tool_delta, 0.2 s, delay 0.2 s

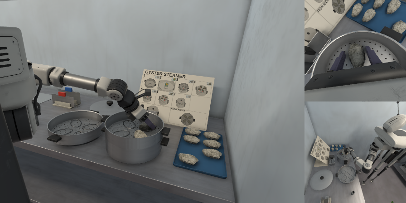R 6 381 703, 56 77 32, 49 1 -87, 62. Base. Camera 483, 2 37 93, 100 -6 0

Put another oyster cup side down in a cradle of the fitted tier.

R569514486492502509500 B500500500
